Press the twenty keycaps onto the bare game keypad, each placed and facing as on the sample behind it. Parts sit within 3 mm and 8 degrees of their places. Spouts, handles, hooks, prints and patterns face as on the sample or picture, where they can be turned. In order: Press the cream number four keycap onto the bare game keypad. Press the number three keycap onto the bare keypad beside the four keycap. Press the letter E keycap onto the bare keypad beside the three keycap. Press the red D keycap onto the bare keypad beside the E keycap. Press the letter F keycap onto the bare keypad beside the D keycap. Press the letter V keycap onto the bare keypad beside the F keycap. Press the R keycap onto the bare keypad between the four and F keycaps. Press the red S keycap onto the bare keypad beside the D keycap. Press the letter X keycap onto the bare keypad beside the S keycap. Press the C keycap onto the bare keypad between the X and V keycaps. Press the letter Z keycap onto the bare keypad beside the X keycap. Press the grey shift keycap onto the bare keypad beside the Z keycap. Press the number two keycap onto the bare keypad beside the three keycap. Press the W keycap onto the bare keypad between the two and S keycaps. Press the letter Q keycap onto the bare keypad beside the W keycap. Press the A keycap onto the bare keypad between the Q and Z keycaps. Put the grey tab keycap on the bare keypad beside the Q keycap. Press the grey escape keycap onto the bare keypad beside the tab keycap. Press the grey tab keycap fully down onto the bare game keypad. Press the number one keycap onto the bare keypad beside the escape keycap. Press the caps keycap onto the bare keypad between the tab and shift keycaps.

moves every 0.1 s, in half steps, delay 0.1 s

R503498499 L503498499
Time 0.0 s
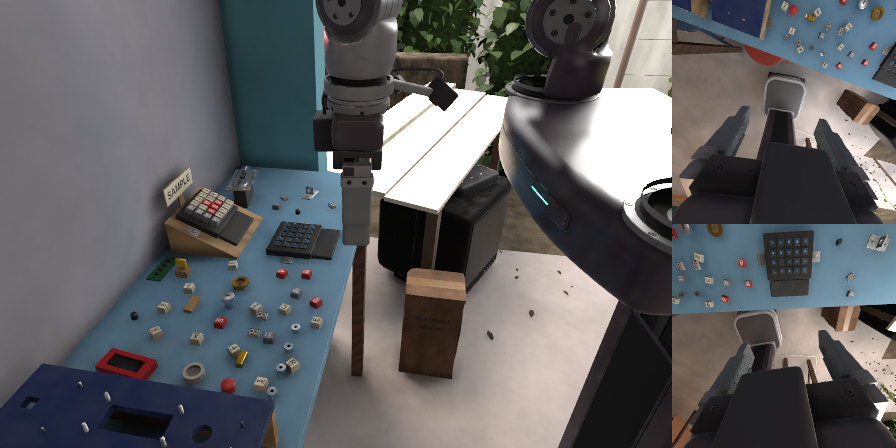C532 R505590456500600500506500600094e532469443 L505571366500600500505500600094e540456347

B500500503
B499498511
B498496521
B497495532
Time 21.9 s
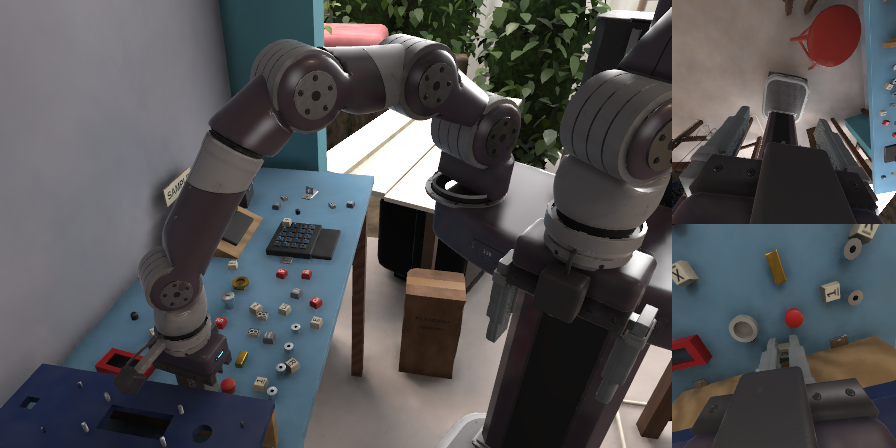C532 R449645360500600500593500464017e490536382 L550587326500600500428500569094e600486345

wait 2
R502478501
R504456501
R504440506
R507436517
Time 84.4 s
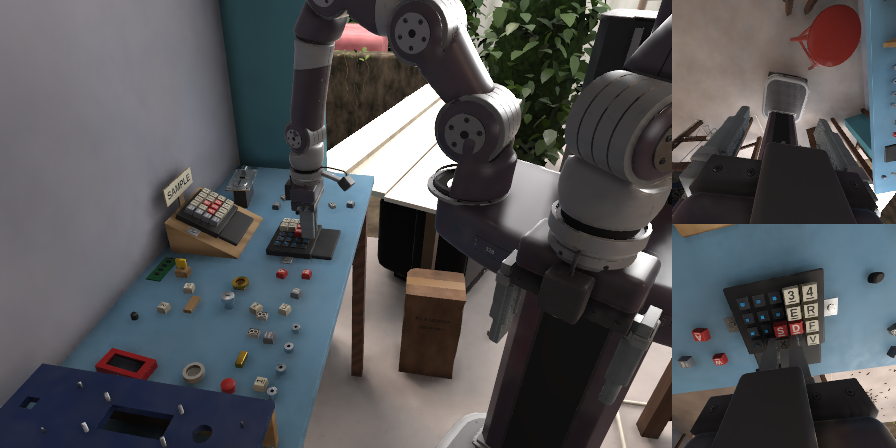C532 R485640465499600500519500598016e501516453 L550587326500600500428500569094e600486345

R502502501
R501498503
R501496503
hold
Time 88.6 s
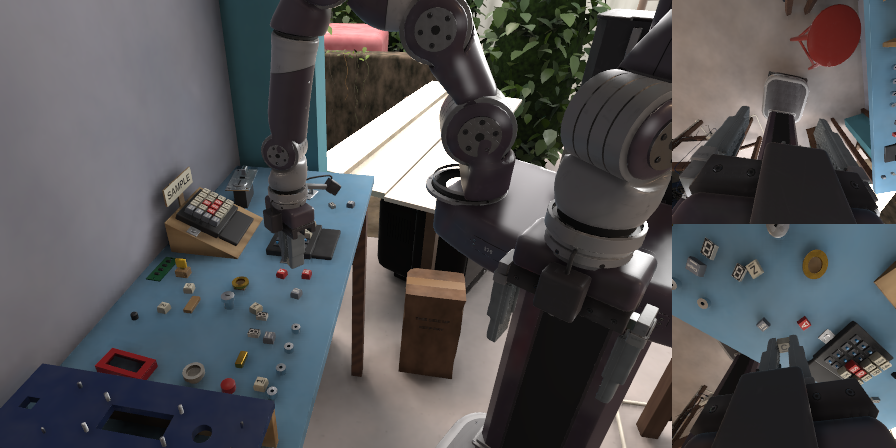C532 R478633434500600499446501584016e498509429 L550587326500600500428500569094e601486345

R520500627503576499500
R521500623503574499500
R519504599503560499500
R512508570503542499500
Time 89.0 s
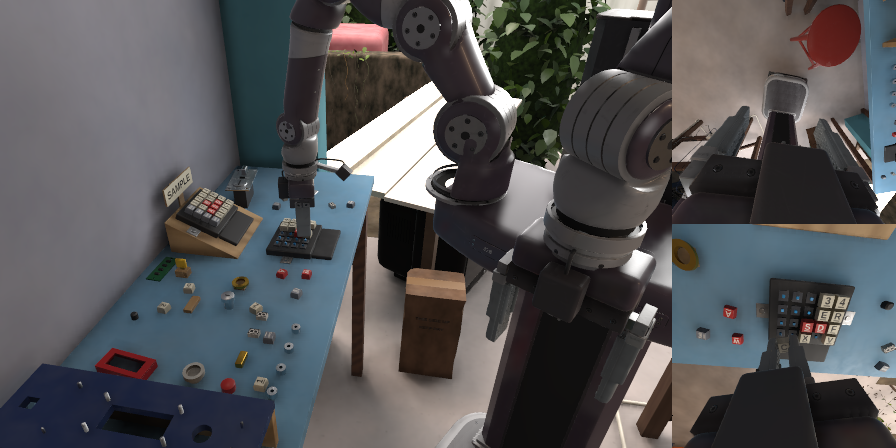C532 R483634461500600499499501600016e504511448 L550587326500600500428500569094e601486345

R506510538502524501500
R504510514
hold
hold
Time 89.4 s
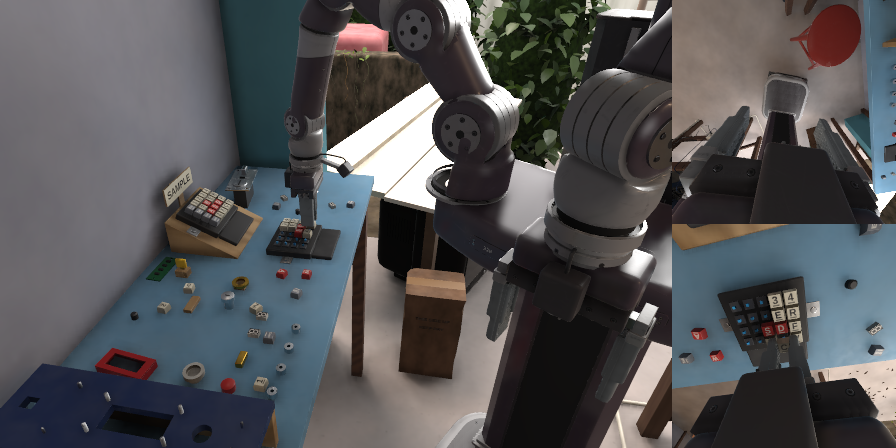C532 R485636471500600500520501598016e505513454 L550587326500600500428500569094e601486345

hold
hold
R501500498
hold
hold
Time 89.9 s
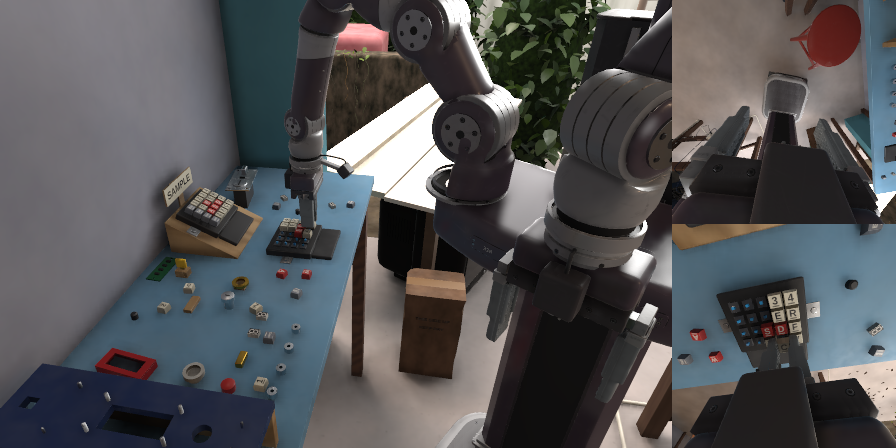C532 R485636471500600500519500598016e505514454 L550587326500600500428500569094e601486345

hold
R501504498500500500507
R501510498
R501510498
R503506499
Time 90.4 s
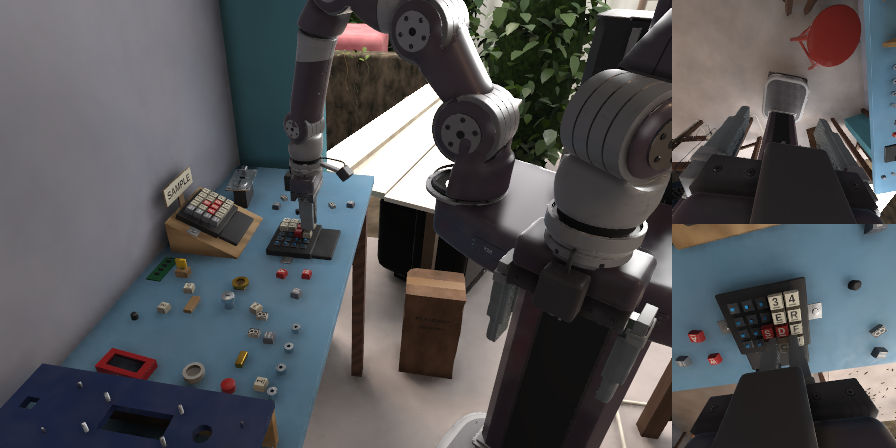C532 R484638470500600500519500598016e504515455 L550587326500600500428500569094e601486345

hold
R503500499500502500510
R503500499500502500505
hold
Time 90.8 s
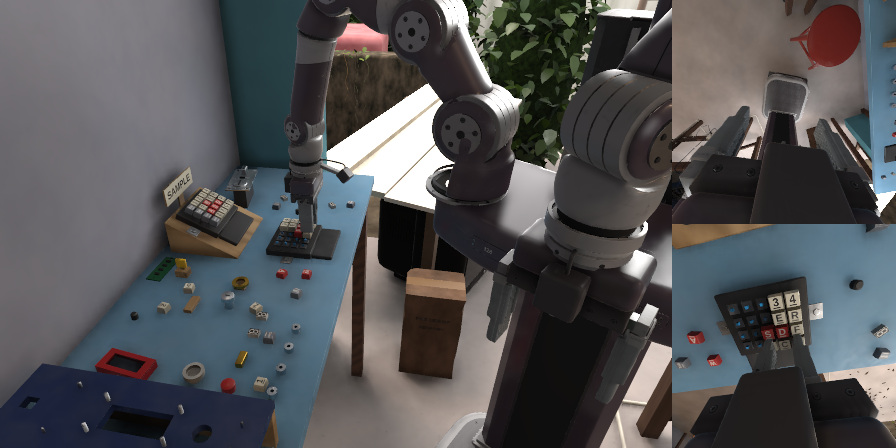C532 R484638470500600500520500598026e504515455 L550587326500600500428500569094e601486345

hold
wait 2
R502498501500500500506
R502492501
R502488501
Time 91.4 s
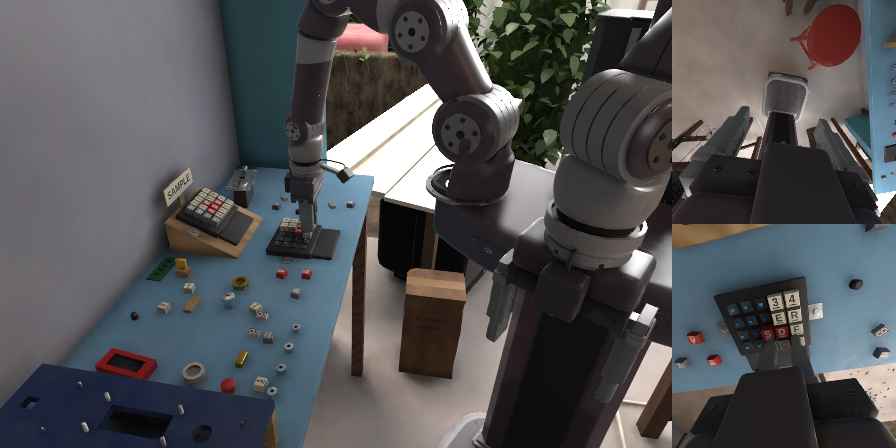C532 R484638470500600500520500598028e504515455 L550587326500600500428500569094e601486345

R501490498
hold
hold
hold
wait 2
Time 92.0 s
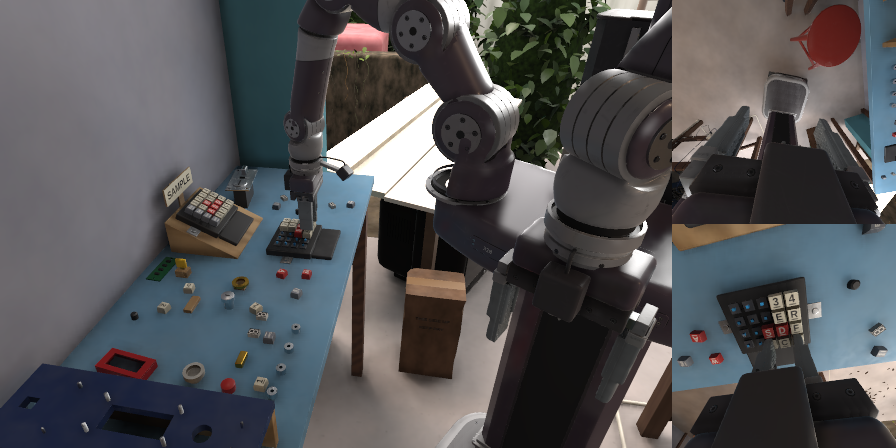C532 R484637470500600500520500598027e504514454 L550587326500600500428500569094e601486345

R503498499500500500479
R502500501
R502502501
R502506501
R503514499
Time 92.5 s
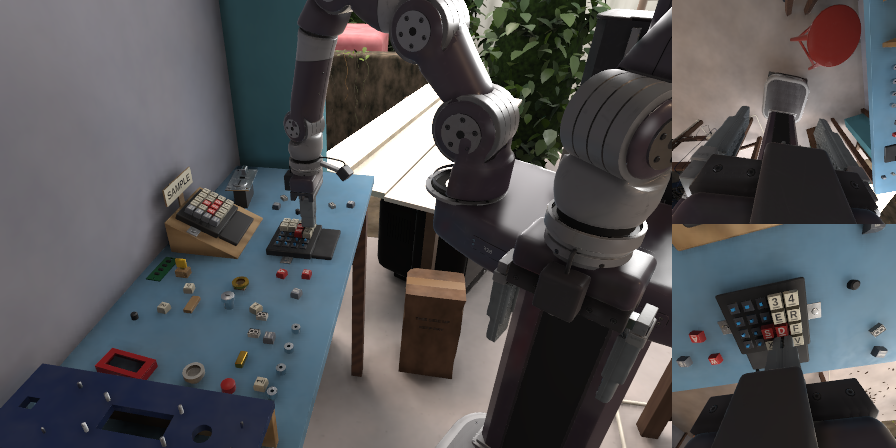C532 R484637471500600500520500598003e504515455 L550587326500600500428500569094e601486345

R503520499
R501518498
hold
hold
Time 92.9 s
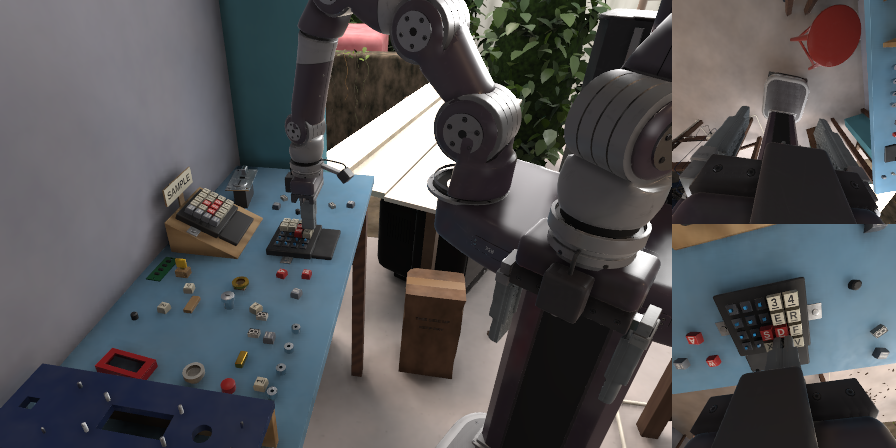C532 R484638471499600500520500598003e503516455 L550587326500600500428500569094e600486345

R498494489
R492474474499504497525
R477468444500512500500
R469478411500516500500
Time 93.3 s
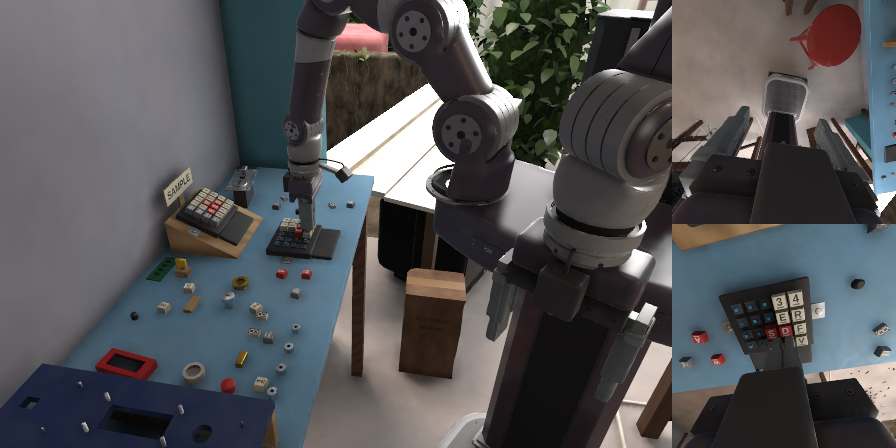C532 R483637468500600500521500598021e504514453 L549587327500600500428500569094e601486345

R461490392500520500500
R455496383500522500500
R453498378498524499500
R453498378497522501500
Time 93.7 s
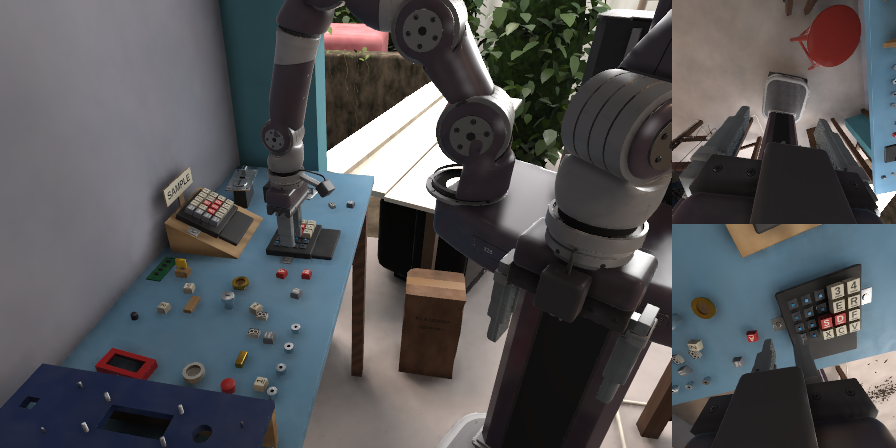C532 R475634447500600501535499594028e498511437 L550587326500600500428500569094e601486345

R453498378497522501500
R455500383497522501500
R464512401497518501500
R476522428497514501500
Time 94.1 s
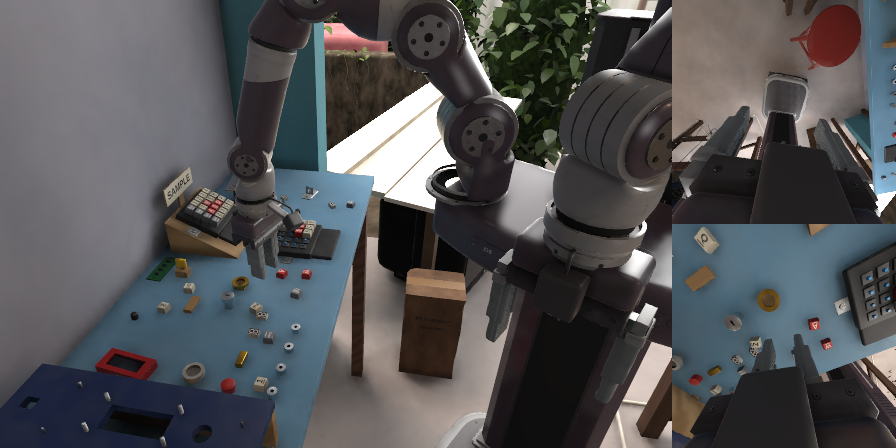C532 R464634421500600501550499587028e493513419 L549587326500600500428500569094e601486345

R486526461
R494524485
R501512498499500502500
R503502499
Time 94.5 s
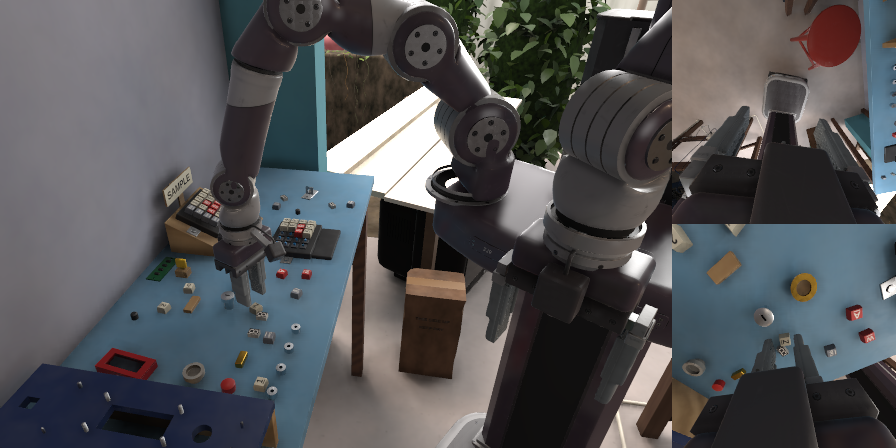C532 R460640412500600500555500583028e489519413 L549587326500600500428500569094e601486345

R503498499
hold
hold
hold
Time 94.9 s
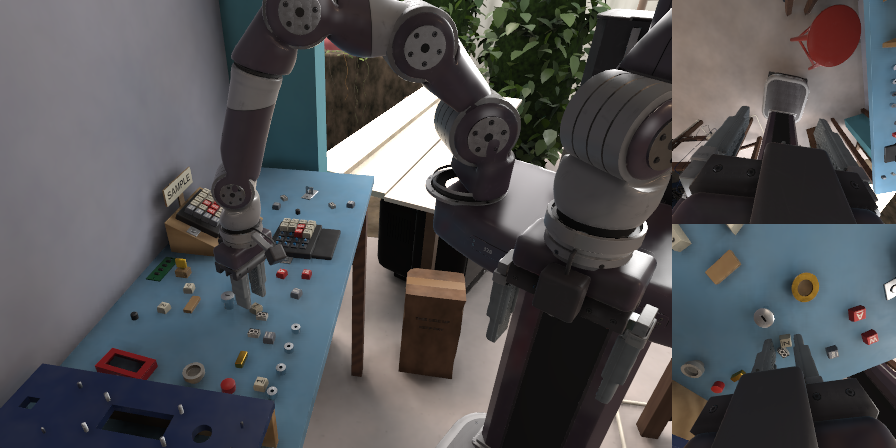C532 R460640411500600500555500583028e489519413 L549587326500600500428500569094e601486345

hold
R504496501
hold
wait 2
R504516501500502500500
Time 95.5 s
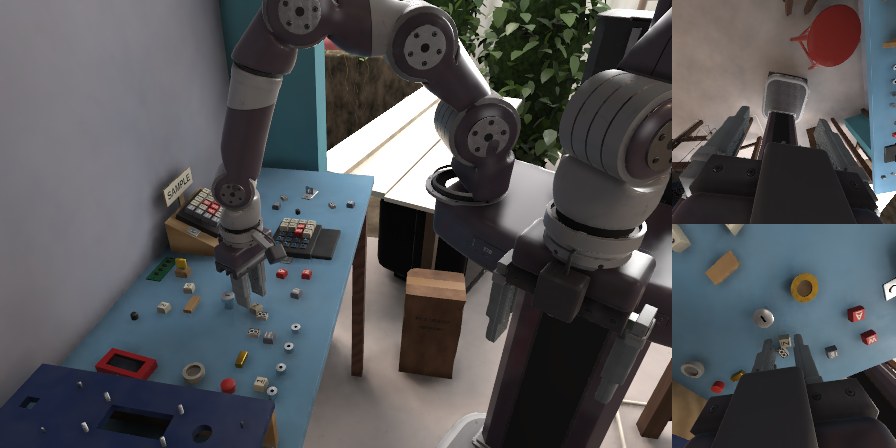C532 R460640412500600500555500583028e489519413 L549587326500600500428500569094e601486345

R504532501
R502528501
R502512501499500502484
hold
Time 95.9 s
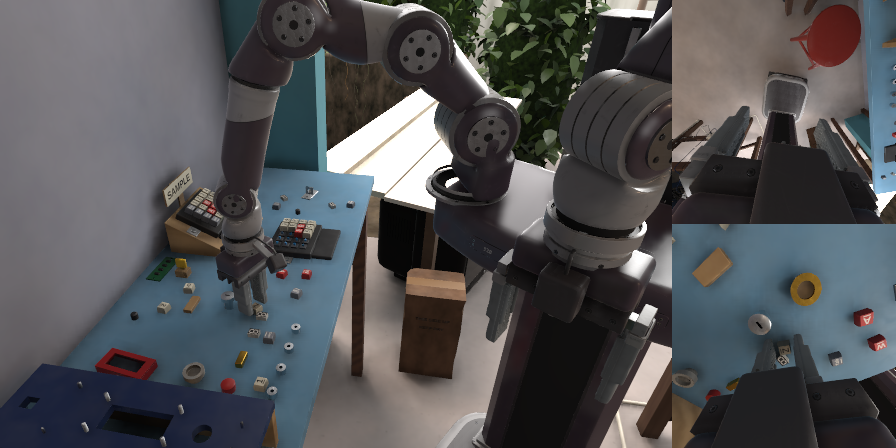C532 R460645412500600500556500583028e487523413 L549587326500600500428500569094e601486345

R503498499500500500500
hold
hold
hold
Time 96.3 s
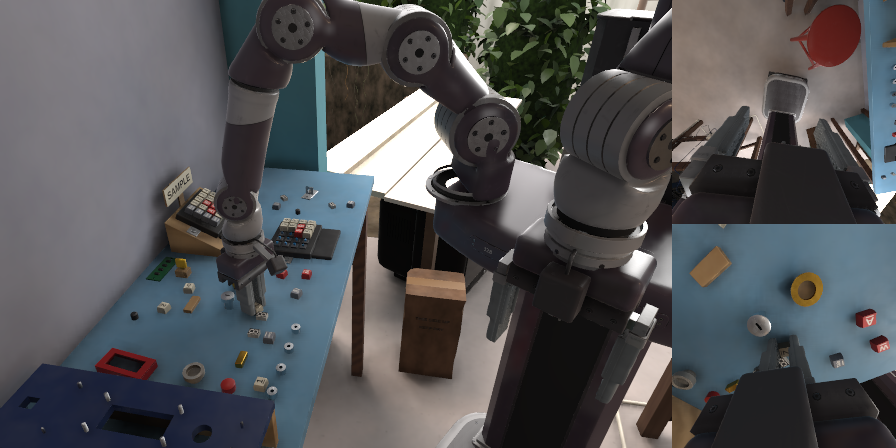C532 R460646412500600500556500583017e486523413 L550587326500600500428500569094e601486345

R506478508500490500500
R512458521500476500500
R524444546500448500500
R536444569500418500500
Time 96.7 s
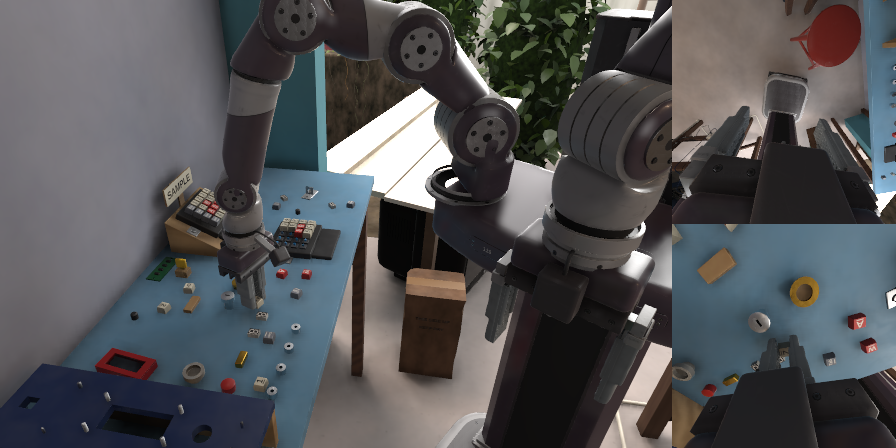C532 R461641414500600500549500587017e489520414 L549587326500600500428500569094e601486345

R542462586500398500500
R544486595500390500500
R545498598500386500500
R547500598502384501500
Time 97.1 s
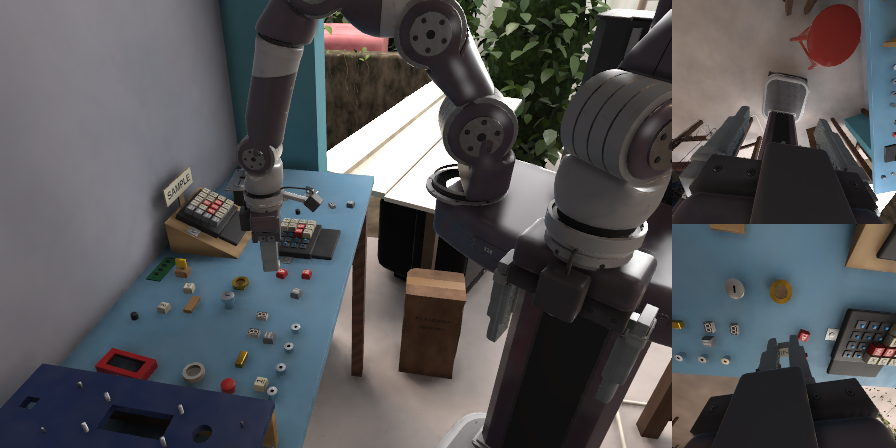C532 R469634431499600499481501598017e495512426 L550587326500600500428500569094e601486345

R545498596502384501500e517494567 Le500502500
R545500591502390501500
R537504578502408501500
R529510558502432501500
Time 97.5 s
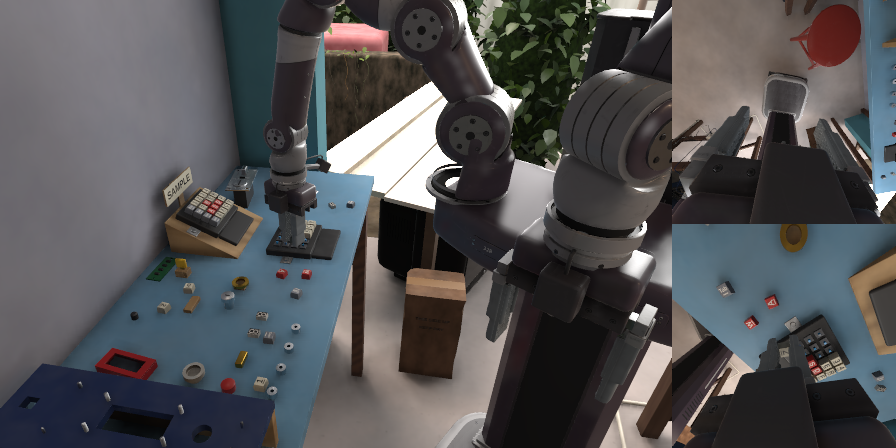C532 R478634451499600499414500551017e500510441 L550587326500600500428500569094e601486345

R516512533503460499500
R506510513
R502506501502496501500
hold
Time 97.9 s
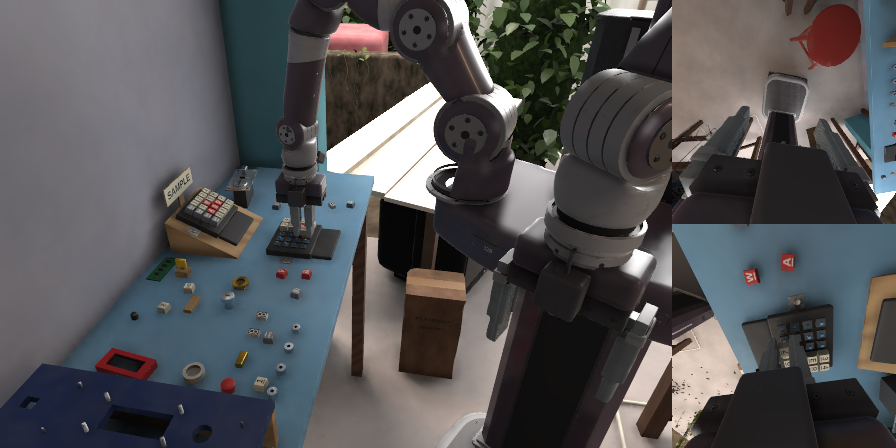C532 R482636460500600500402500520017e501513447 L550587326500600500428500569094e601486345

hold
hold
R503506499500500500490
R503514499
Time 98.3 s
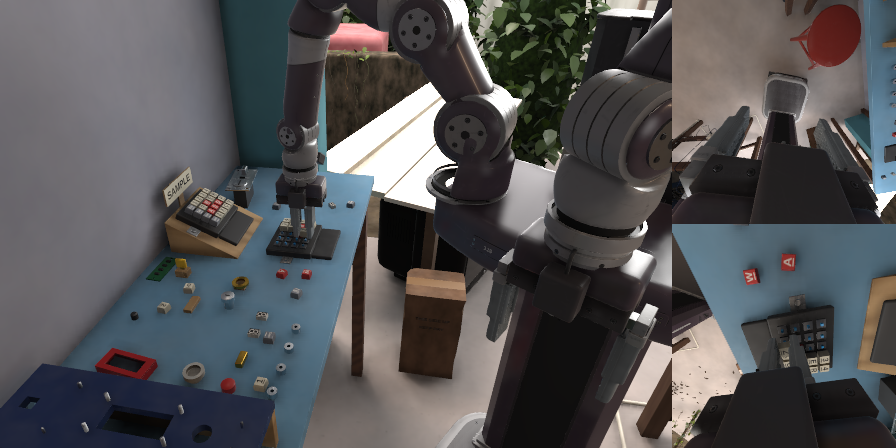C532 R482636459500600500402500519017e501513447 L550587326500600500428500569094e601486345

R503516499
R503514499
R503516499
R503520499
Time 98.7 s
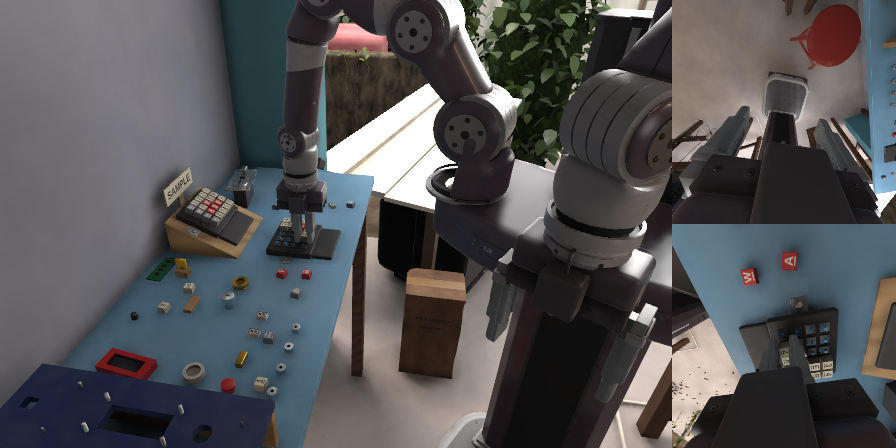C532 R482640459500600500402500519017e500516448 L550587326500600500428500569094e601486345

R503518499
hold
hold
hold
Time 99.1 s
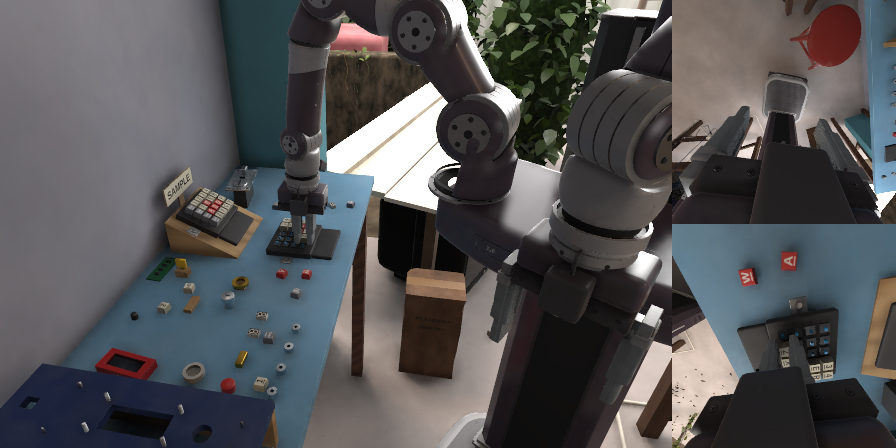C532 R482640459498600501402498519017e499516449 L550587326500600500428500569094e601486345

R503520499
R503524499
hold
hold
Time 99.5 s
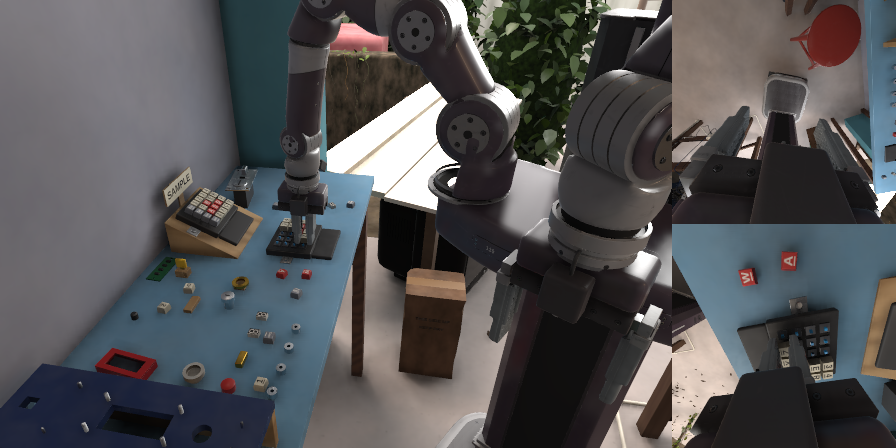C532 R482641459498600501402498519017e499516449 L550587326500600500428500569094e601486345

hold
R503526499
R503530499
hold
hold
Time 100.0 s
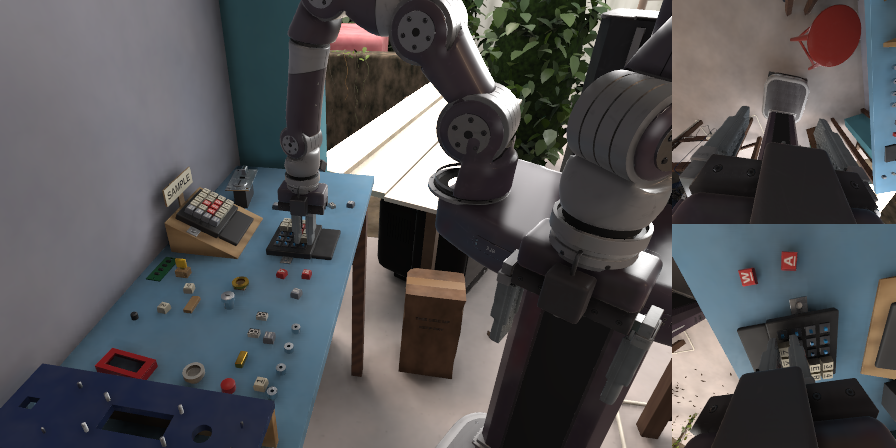C532 R482641459498600501402497519017e499517449 L550587326500600500428500569094e601486345

hold
R503514499498502495507
R503502499498502495510
R503498499499500496504
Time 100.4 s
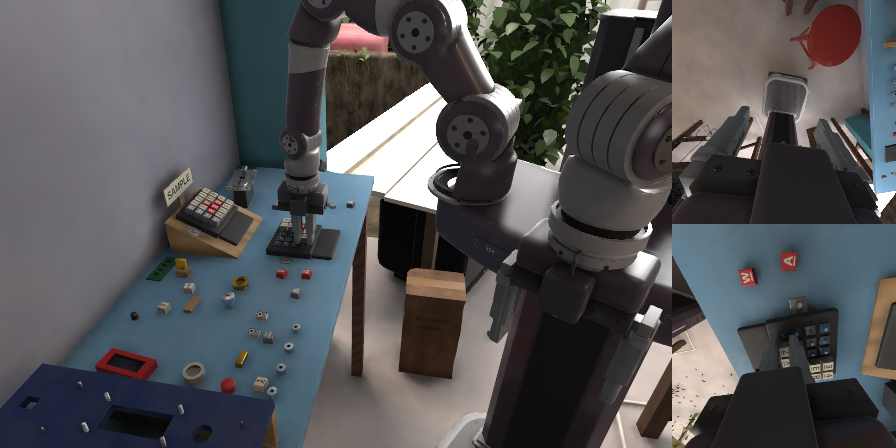C532 R483640459499600500402499520025e499516449 L550587326500600500428500569094e601486345

hold
hold
hold
hold
